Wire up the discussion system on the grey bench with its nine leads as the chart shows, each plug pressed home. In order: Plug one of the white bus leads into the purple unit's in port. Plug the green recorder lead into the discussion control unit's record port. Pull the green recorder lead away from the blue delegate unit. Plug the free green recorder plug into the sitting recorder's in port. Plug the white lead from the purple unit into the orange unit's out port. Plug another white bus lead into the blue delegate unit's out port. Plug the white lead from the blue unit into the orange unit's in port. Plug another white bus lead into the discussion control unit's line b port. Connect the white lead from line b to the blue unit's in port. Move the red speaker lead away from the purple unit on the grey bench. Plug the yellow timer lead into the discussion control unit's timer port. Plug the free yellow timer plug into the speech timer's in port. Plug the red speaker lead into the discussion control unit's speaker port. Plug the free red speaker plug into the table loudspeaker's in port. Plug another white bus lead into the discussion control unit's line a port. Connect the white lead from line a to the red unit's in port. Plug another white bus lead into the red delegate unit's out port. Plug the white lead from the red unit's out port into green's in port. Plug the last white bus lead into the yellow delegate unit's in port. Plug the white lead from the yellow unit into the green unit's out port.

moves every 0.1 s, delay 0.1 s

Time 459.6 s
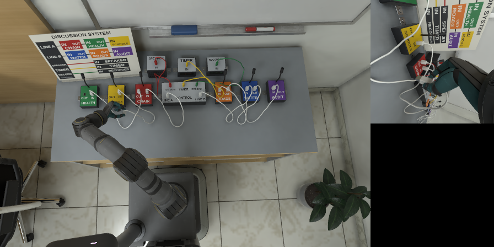C577 R432787331568573500500500600006t514525604i513550605m505537555e458711266

B500501500
B500507500
B500519500
B499534500
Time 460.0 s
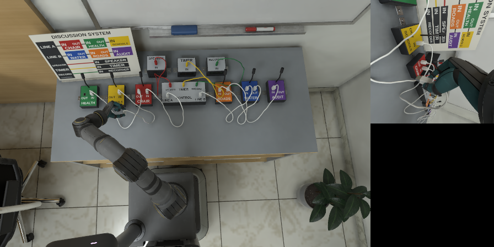C577 R431787331568573500500500600006t514525604i513550605m505537555e457711266

B499547499
B499557499
B499563499
Rt499504499i501495498 B499565500
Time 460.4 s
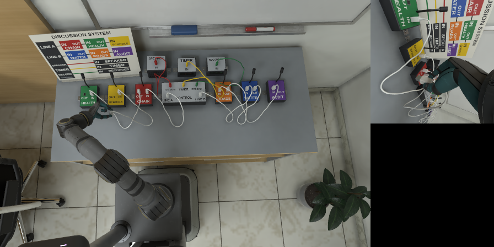C577 R414787330568573500500500600006t514525604i513550605m505537555e440711265

B499564500
B499559499
B499550499
B499538500
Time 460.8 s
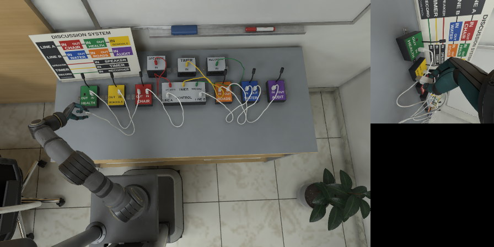C577 R388787328568573500500500600006t514525604i513550605m505537555e414711264

B500525500
hold
hold
hold
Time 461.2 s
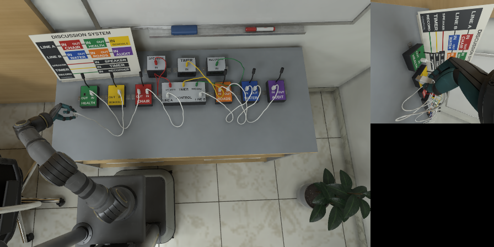C577 R376787328568573500501500600006t514525604i513550605m505537555e403711263

hold
hold
hold
hold
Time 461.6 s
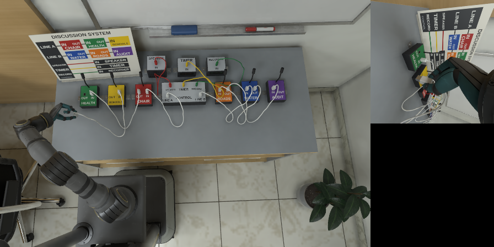C577 R377787328568573500501500600006t514525604i513550605m505537555e403711263

hold
hold
hold
hold
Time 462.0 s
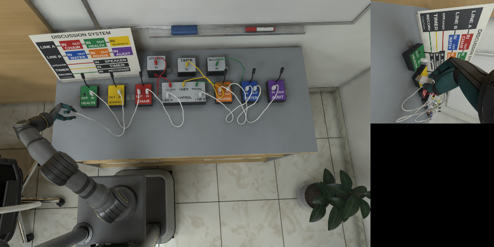C577 R377787328568573500501500600006t514525604i513550605m505537555e403711263

hold
hold
hold
hold
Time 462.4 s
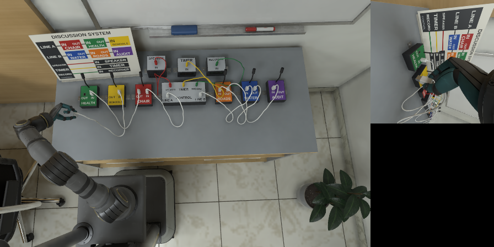C577 R377787328568573500501500600006t514525604i513550605m505537555e403711263

hold
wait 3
R501500507
R500502516
R499505530
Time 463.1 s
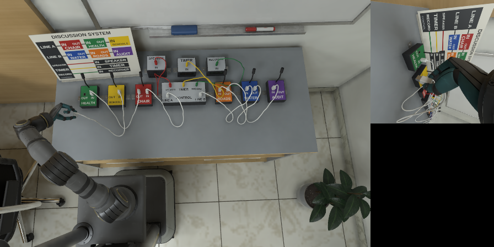C577 R377787328568573500501500600006t514525604i513550605m505537555e403711263

R499509541
R499512548
R499515549t499506498i500495499
R500518549t500507498i501493498m500500499
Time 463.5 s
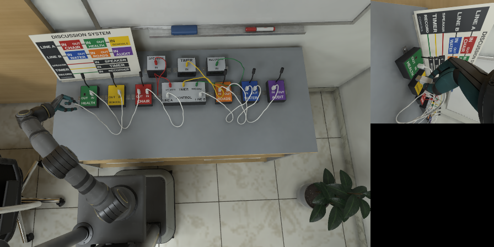C577 R376790340568573499501500600006t514525604i513550605m505537555e400718270

R499520546t500508498i501492498
R500522537500499501500t500509498i501490497m500500498
R500521526t500510497i502489497
R500517514t501511496i502489496
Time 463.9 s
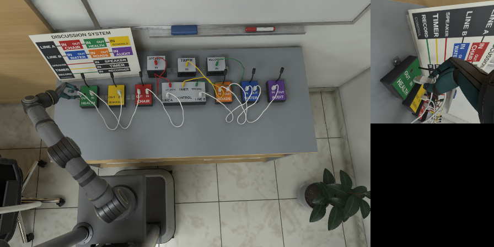C577 R375797356568573499501500600005t513526604i513550605m505537554e397731279

R501512507t500509497i501491497
Rt500505498i501495498
Rt500504499i501496499m500500501
hold
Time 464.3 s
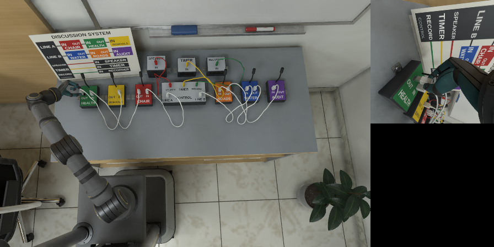C577 R375802360568573499500500600006t513525604i513550605m505537553e396736281

hold
Rm500500501
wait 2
R500501500501499496500
R499502499502499493500
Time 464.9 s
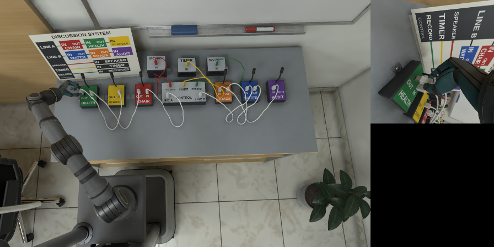C577 R375802360568574500500500600006t513525604i514550606m505537555e396736281

R498504499503499490500
R499504498503499490500
R500504499502499492500
R501503499501499496500
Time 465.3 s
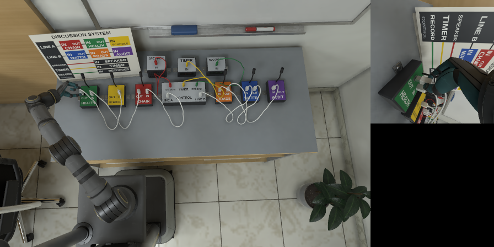C577 R375803360575567503499497600006t513525604i514550606m505537555e393740281

R502502501
R502501501
R502501501
R502501501
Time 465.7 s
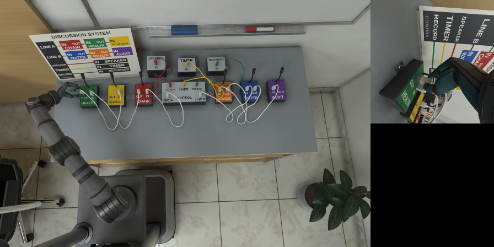C577 R375804360577564504498496600006t513525604i514550606m505537555e392741280

R502502501
R502503500
R501502500
Rt502505499m500500501
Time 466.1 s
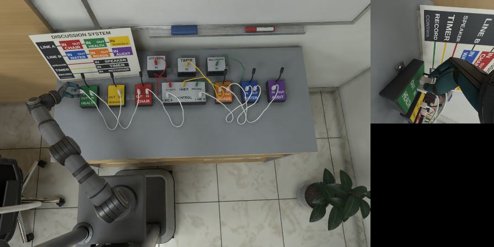C577 R375804360577564504498496600006t513525604i514550606m505537555e392742281

hold
Rt502506499i500494498
Rt502508498i501492497m500500499
R501501500t502510498i501490497m500500498
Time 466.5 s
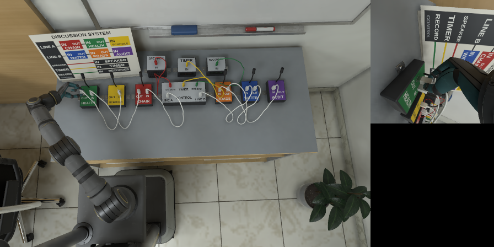C577 R375805360577564504498496600006t513525604i513550606m505537555e392742281

R501502500t502511497i502489496
R502504500t502512497
R502505500m500500499
R502506500i502489496
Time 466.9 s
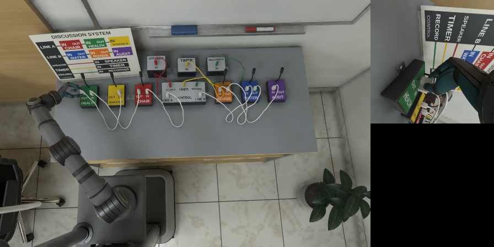C577 R375805360577564504498496600005t513526604i513550605m505537554e392742281

hold
hold
hold
R501501500500497500500t504513496i502486495
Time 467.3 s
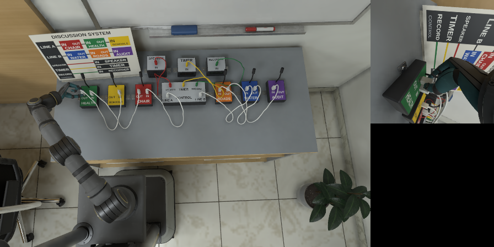C577 R375806360577564504498496600005t512526604i513550605m505537553e392742281

R501500499500493500500
R501500499500491500500
R501501499500492500500
R501502500500499500500
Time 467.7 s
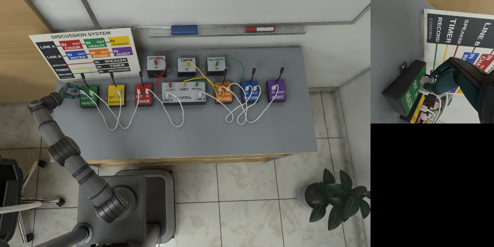C577 R375806360577563510491496599005t513526604i513549605m505537553e393739280

R501502502500507500500
R501502502500513500500
R501502502500514501500
R501503502500512501500
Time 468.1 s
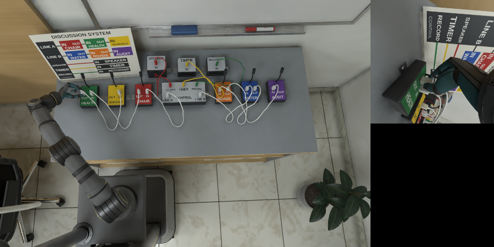C577 R375806360577563504498496600005t513526604i513549605m505537553e392742281

R502503501500508500500
R501503500500501500500
R501503499500495500500
R501504499499492500500t505514495
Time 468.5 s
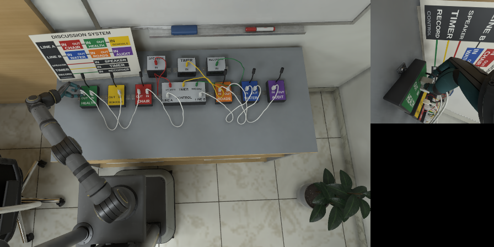C577 R375806360577564498506496600005t512526604i513549605m505537553e391748282

R501504499499493500500
R501504499
hold
hold
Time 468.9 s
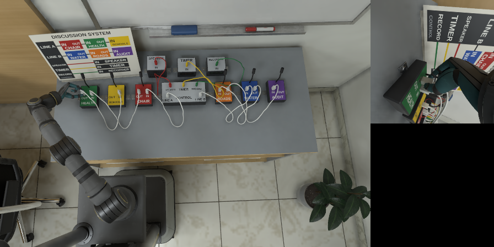C577 R375806360577563504498496600004t512527603i513550605m505537553e392744281

hold
R502502500500500504500t506522491i504478489
R503500500500499511500t507531485i507470483e506480497
R504498500500499517500t508531484i507469482
R504498499499499520500t508532484i507469482
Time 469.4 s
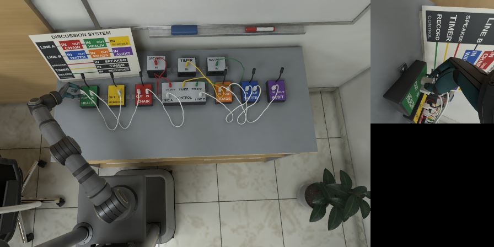C577 R375806360575567504498496600004t512527603i514549605m505537553e393741281

R504498499499500521500t507532483
R504498499499500521500
R503500499500500518500
R502503498t506526489i506474487m500501499
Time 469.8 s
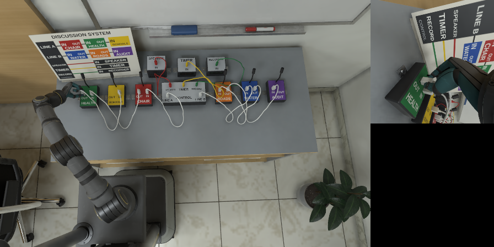C577 R376806360557582504498496600003t513528603i513549605m505537553e399730280

R501505497
R500508497t506528486i506470484
R500510497t506531484i507467481
R501512498
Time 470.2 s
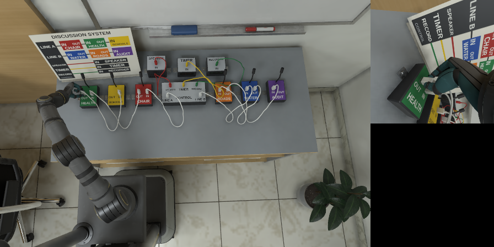C577 R376806359549587505498495600004t513528603i513550605m505538552e401727279

R501513498
R501514499
R501512499
Rt505529485i507466479
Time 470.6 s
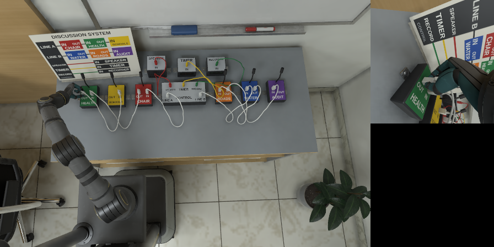C577 R376808359549587505498495600003t512529603i513551606m505538552e401728280

hold
hold
hold
R500500501500500500500
hold
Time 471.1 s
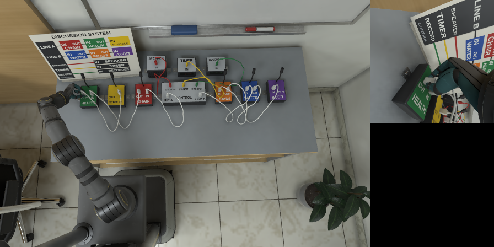C577 R376809359549587505499495600003t510530603i513551606m505538552e401728280

hold
hold
R501500500
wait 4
R501500500
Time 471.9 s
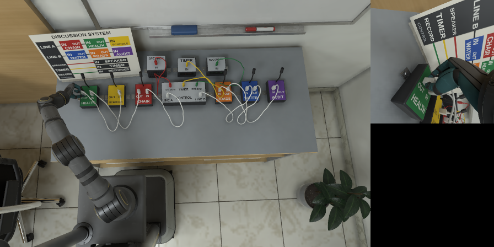C577 R376808359549587505499495600003t511529603i514550606m505538552e401728280

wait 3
Rt503521491i504476489
Rt501505498i501494498
Rt500499500i500501500
Rt500499500i500501500
Rt500498500i500501500
Rt500498500i500501500
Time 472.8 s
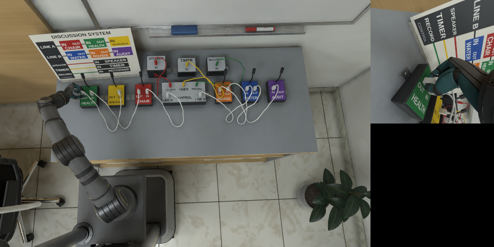C577 R376808359549587505499495600007t510526603i513553606m505538552e401728280

Rt501493500i500506499m500499502
Rt502489501i500511499m500499503
Rt502492501i500509499m500500505
Rt501495501i499504500m500500505
Rm500500505
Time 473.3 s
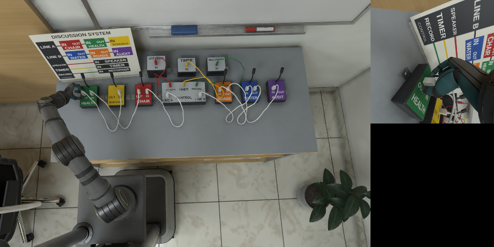C577 R376808359549587505499495600020t512518604i513562605m505537555e401728280

Rm500500504
Rm500499504
hold
R500497499
R498489499
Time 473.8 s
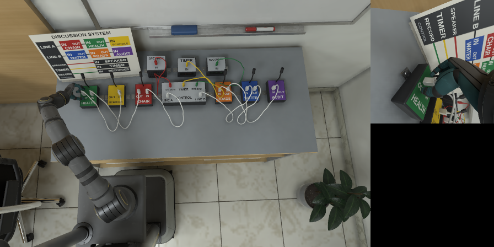C577 R376808359549587505499495600022t512516604i512563605m505537562e401728280

R496477499
R494462500
R494451500
R495444497
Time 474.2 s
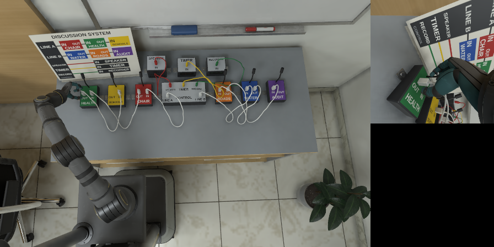C577 R374802359549587505499495600022t512516604i512563605m505536562e402726278

R498443493
R500446484
R503452474
R506462462
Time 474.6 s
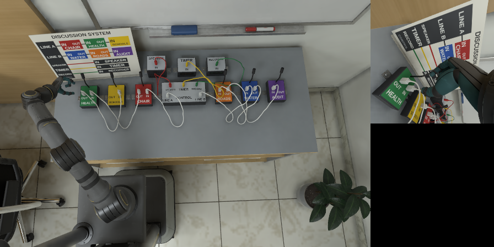C577 R373783357548587506498494600021t512516604i512563605m505536562e405718274

R508473454
R509486447
R508496447
R507503453
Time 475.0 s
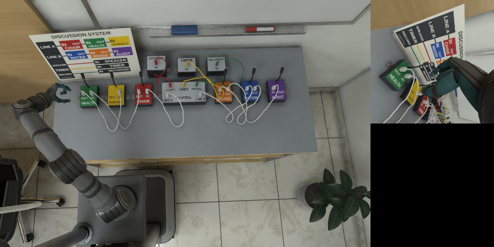C577 R375772342548587506498494600021t512516604i512563605m505536562e411707263

R506505464
R504505476
R503503487
R501502494
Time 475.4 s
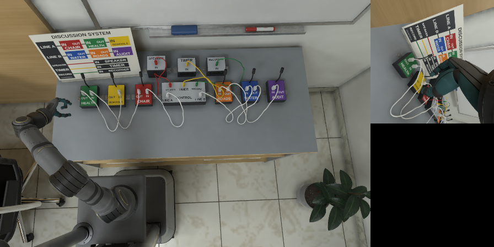C577 R377773328548587506498494600021t512516604i512563605m505536562e415702255

hold
hold
hold
hold
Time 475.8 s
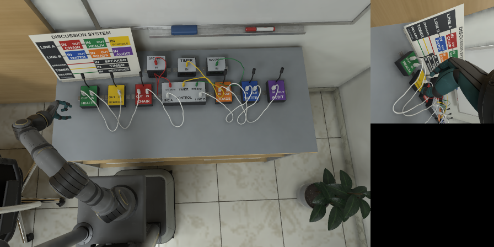C577 R377774327549587505499495600021t512516604i512563605m505536562e415702254

hold
hold
hold
hold
